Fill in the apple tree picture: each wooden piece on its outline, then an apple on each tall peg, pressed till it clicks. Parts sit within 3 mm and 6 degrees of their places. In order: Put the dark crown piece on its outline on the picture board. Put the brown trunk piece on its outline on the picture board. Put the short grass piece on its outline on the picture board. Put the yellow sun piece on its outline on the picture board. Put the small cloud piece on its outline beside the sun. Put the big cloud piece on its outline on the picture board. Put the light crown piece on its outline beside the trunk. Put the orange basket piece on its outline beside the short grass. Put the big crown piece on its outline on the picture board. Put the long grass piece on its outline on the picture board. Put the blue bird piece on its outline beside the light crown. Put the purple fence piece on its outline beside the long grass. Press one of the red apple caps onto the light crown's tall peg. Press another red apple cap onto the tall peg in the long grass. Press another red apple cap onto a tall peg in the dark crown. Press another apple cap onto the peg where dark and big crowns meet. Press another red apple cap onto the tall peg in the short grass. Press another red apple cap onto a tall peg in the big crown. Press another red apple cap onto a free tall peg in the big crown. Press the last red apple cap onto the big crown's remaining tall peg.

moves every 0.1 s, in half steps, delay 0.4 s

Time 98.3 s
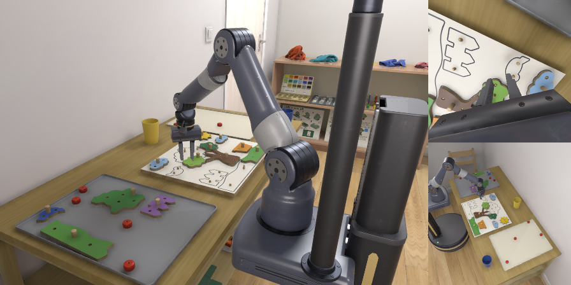C522 R473635536501600500402501480030e515522486

R407510415500536503500
R418524424499534502500
R437532441499528502500
R460528463500516500500
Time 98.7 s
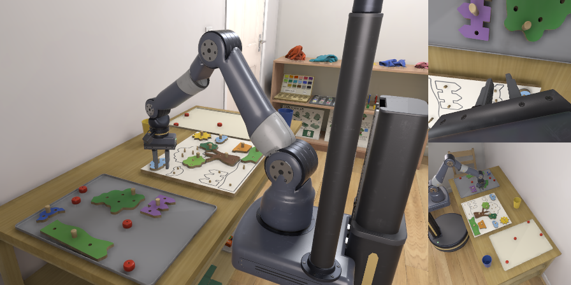C522 R451635516500600500400500509030e504523477

R482516481500508500500
R497506495
hold
hold
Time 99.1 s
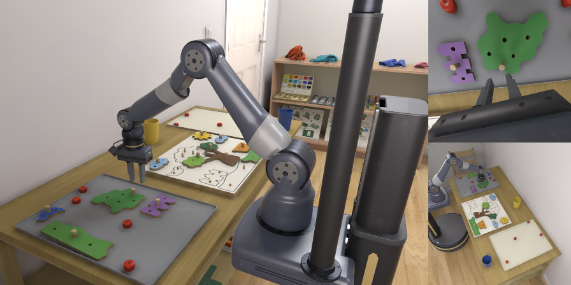C522 R433640500500600500406500533030e493529470

hold
hold
hold
R503498503
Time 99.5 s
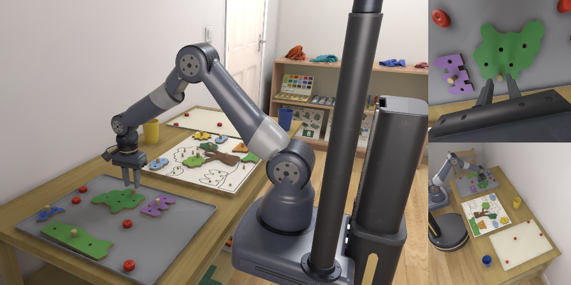C522 R430642497500600500407500536030e491531469

hold
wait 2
R502506501500500503500
R502514501
R504522501
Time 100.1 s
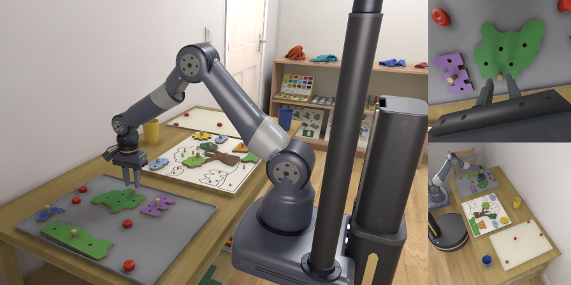C522 R431642498500600500407500536030e491531470

R503524500
R502522501
R502516501
R503510500
R503504500
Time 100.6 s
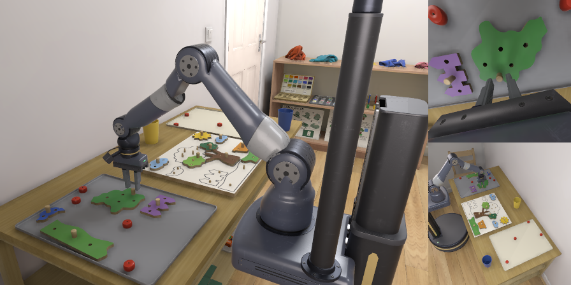C522 R431646498499600500407499536030e489533470

hold
hold
R501498498500500500471
hold
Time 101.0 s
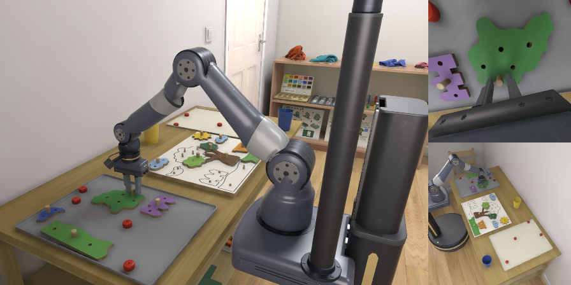C522 R431649498499600500407499536030e489534471

hold
R502498501
hold
hold
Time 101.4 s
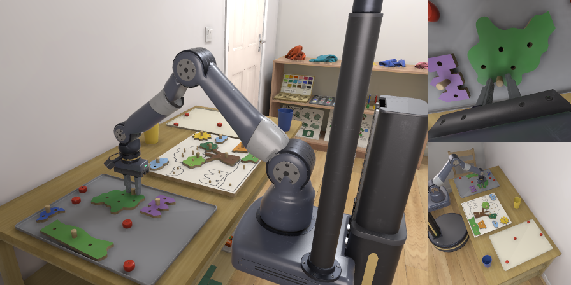C522 R431649498499600500407499536024e488534471

hold
R503492500
R503482500
R503464503
R505450507500498500500
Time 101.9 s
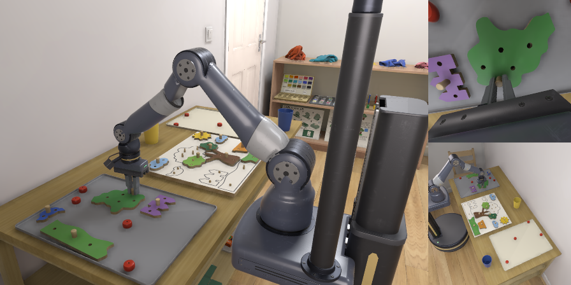C522 R431649498499600500407499536015e488534471

R513440526500492500500
R524442550500484500500
R537456578499474502500
R548472600499466502500
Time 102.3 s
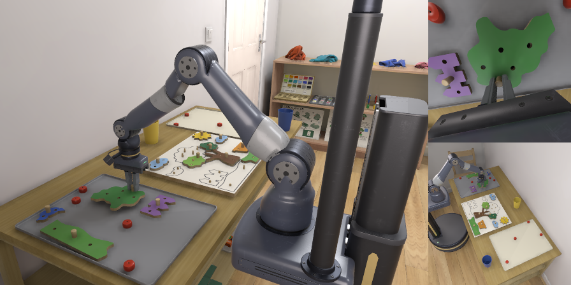C522 R431644498499600500407499536015e490532470

R552486614500462500500
R552494614500462500500
R554498615500462500500
R554500615500462500500
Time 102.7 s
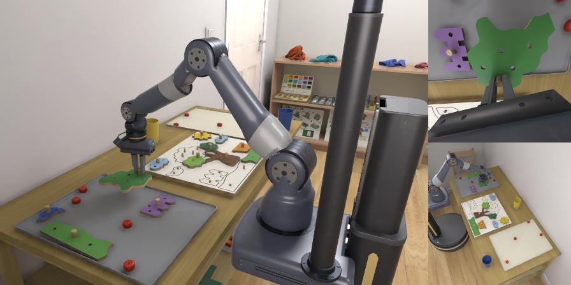C522 R437634511499600500402499521015e496528473

R552500614503462500500
R554498615503462500500
R555498616500460500500
R554498615500460500500
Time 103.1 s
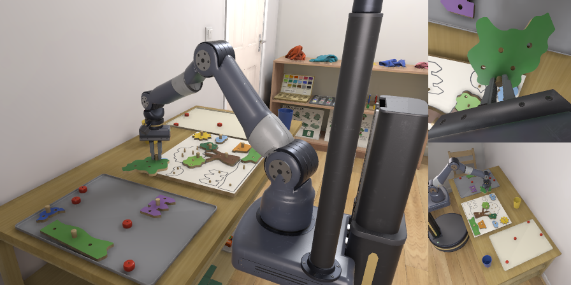C522 R448633536499600499400499493015e502531486

R553498612502462501500
R553498612502462501500
R549502606500464500500
R543506596501468498500
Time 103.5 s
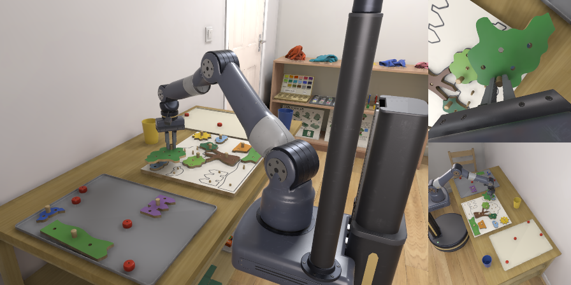C522 R460633562500600499407499464015e506539499

R532518569503478500500
R520528539502486501500
R507524516
R502516504
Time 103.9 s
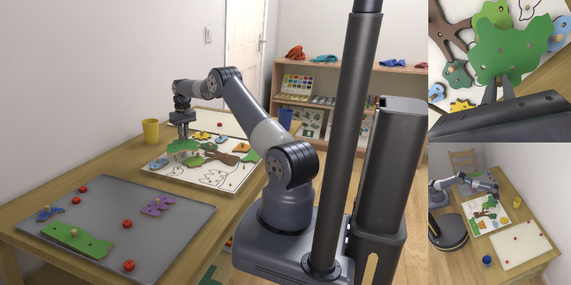C522 R471633586500600499420499440015e511553512

R500506497
hold
R501496498
hold
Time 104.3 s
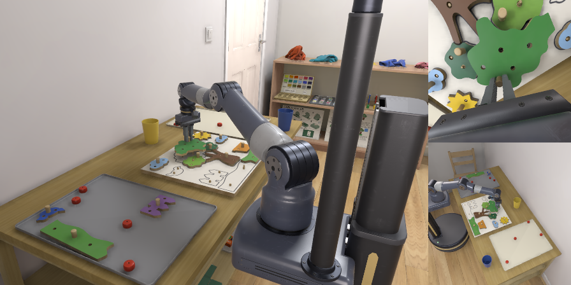C522 R474639594500600500426500433015e512567519

R501498498
R500500497
R498502496
R499506494
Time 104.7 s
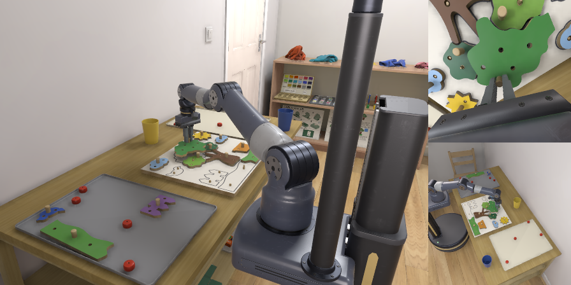C522 R474639594500600500426500433015e512567519

R501508496
R501508498
R501510498
R501508498
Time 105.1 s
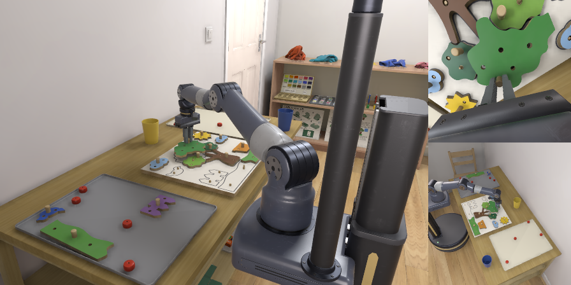C522 R474640593500600500426500433015e512567519

R503508497
R503510497
R501510498
R501506498
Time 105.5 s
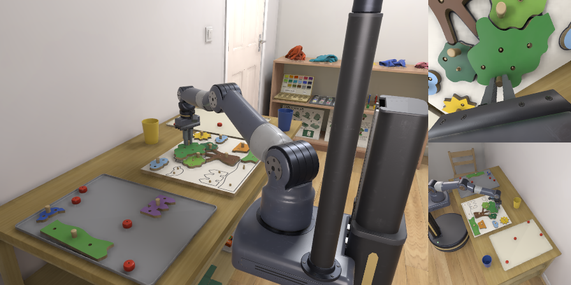C522 R474643593500600500426500433015e512568519

hold
hold
hold
hold
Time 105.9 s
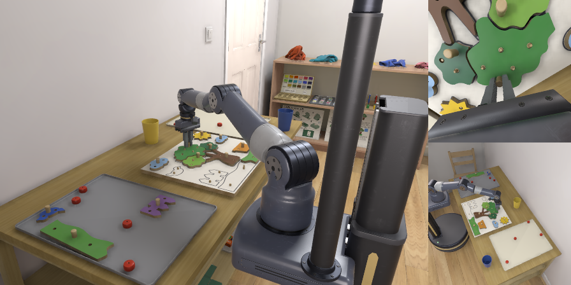C522 R474645593500600500426500433015e512569520

hold
R500498497
hold
hold
R501498498500500500511
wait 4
R503494497
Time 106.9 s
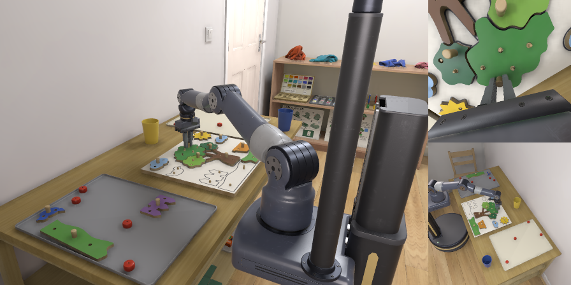C522 R474645593500600500426500433020e512569520

R503486497
R498472493
R494456488500502500504
R485454465500508500500
R471462433500514500500
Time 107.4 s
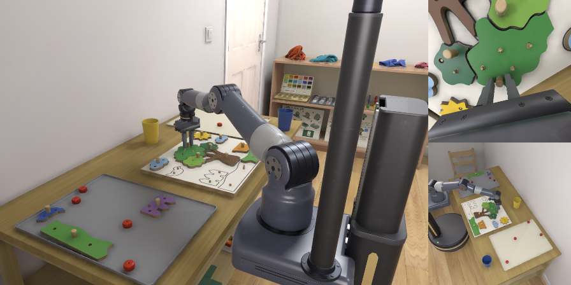C522 R474645593500600500426500433026e512569520

R457476407500520500500
R449488387500526500500
R446496379500528500500
R444498378500528500500
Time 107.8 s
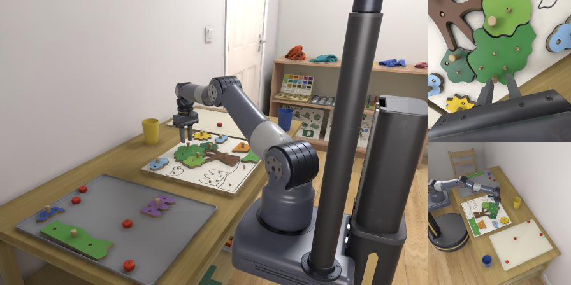C522 R471637588500600500423500436030e511562517

R446498379500528500500
R446498379500528500500
R446498379498528499500
R446498379497528500500
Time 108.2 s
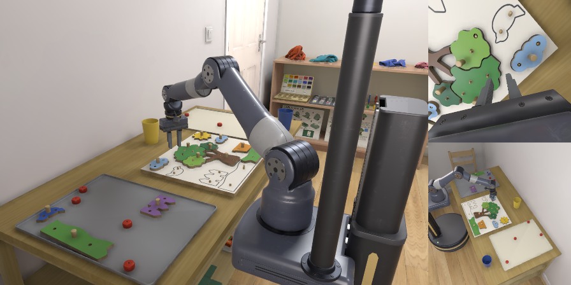C522 R460635564500600500412500452030e507544504

R446498382499528502500
R446498379500528500500
R444498381500528500500
R446498382499526502500
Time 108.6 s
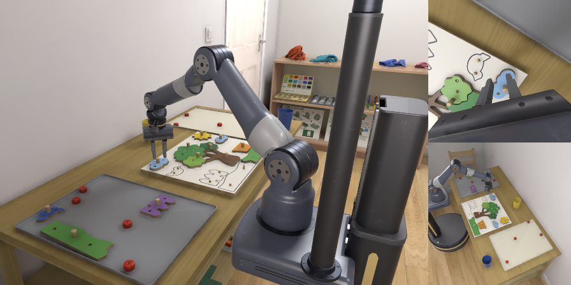C522 R447635538500600500404500471030e501534490

R446498382499526502500
R446498382500528500500
R446498382500528500500
R446498382499528502500
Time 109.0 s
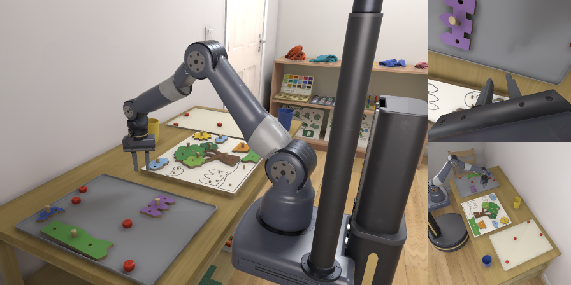C522 R434635511500600500400500492030e496530477

R444500381499528502500
R444500381500528500500
R444500381500528500500
R447502383499528502500
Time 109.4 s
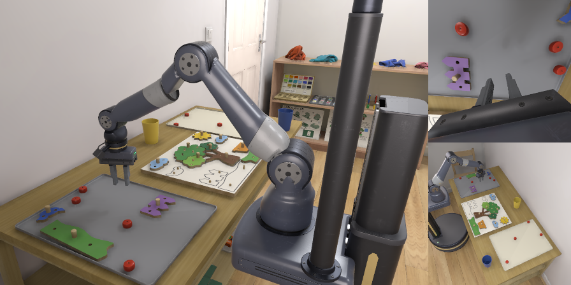C522 R422635486500600501401500513030e490529464

R451512392499526502500
R456528405499522502500
R468532431499516502500
R483524461499510502500
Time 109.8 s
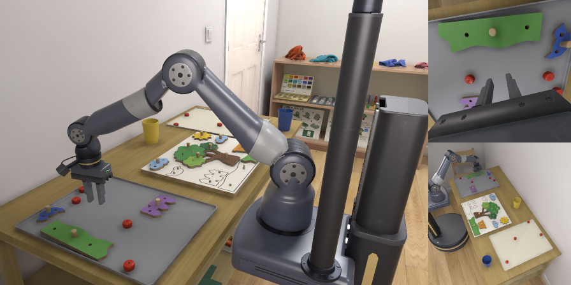C522 R410635459500600501406499533030e483533451

R494510485
R500502497
R503500500500500500500
hold
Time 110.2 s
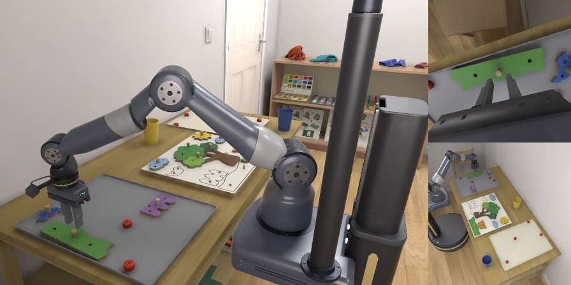C522 R401641441499600500412499547030e476541441

hold
R503502503
R503508503
R503516503
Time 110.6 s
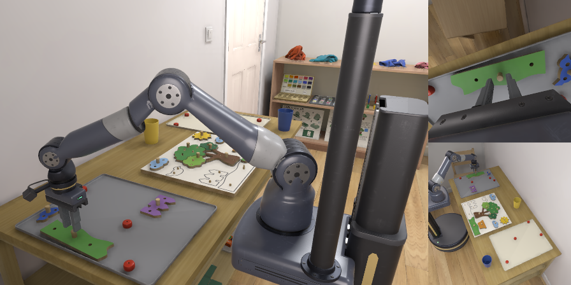C522 R400642440499600500412499548030e475543440

R503524503
R503524503
R502518501
R502512501
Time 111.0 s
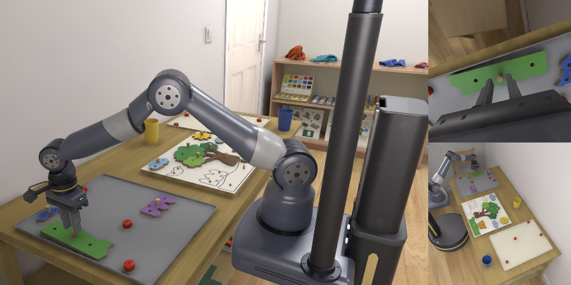C522 R400644440499600500412499548030e475544440

R502506501
hold
hold
R503498500500500500470
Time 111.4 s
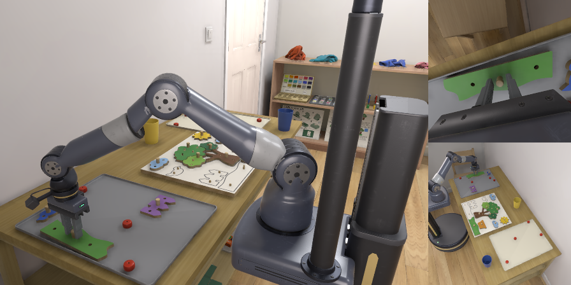C522 R400649440499600500412499548030e473546441

hold
hold
hold
hold
hold
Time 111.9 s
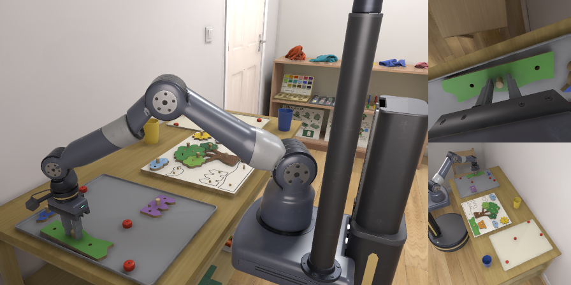C522 R400649440499600500412499548028e473547441

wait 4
R503496503
R505496504
hold
hold
R502496501
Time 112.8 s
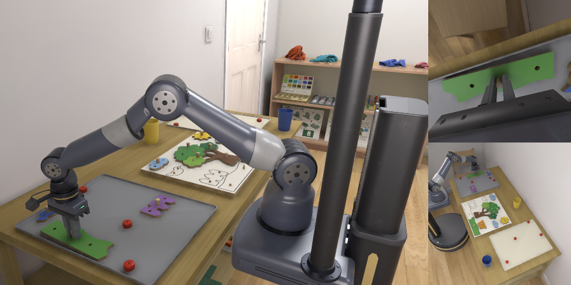C522 R400649440499600500412499548015e473547440

R502490501
R503480503
R505462504
R511446506500498500500
R529438518500490500500
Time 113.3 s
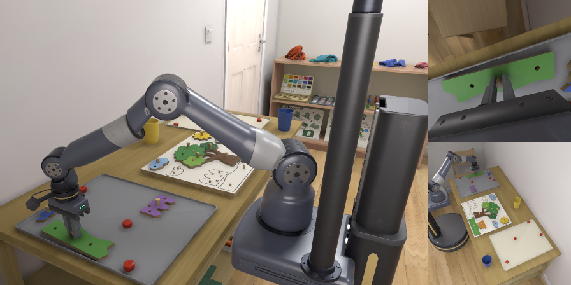C522 R400649440499600500412499548015e473546441

R552442537500482500500
R579458555498472499500
R597474568498464499500
R608488574500462500500
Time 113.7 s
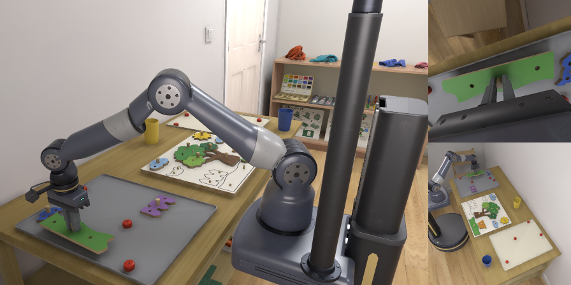C522 R401642441499600500412499547015e476542441

R609494575500460500500
R612498577501460498500
R612498577500460497500
R608498576500460497500
